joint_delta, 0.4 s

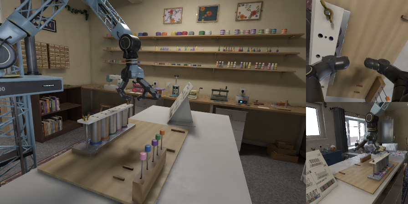R joints -63 35 -41 113 36 38 -19, 599 321 200, 10 4 -99, 94 33 11, 28, tips 0 -27 158, 30 125 157, 0 24 161, -30 124 157. Torso joints 590. Base. Camera 1042 -390 369, -42 88 -21, 90 44 5

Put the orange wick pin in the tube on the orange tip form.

R606555501417512556474499t500500500i500500500m500500500r500500499 B500500500
